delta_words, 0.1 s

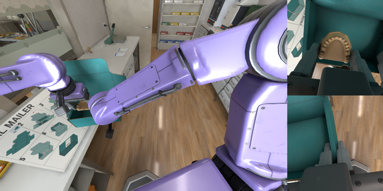R -122 395 282, -8 82 56, 99 0 14, 13. L -264 342 266, -4 98 20, 99 1 16, 65. Base. Camera 597, 0 73 69, 100 0 0

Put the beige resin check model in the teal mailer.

R left 1 tipaway 0 close 13 L down 41 near 1 tipaway 0 close 6
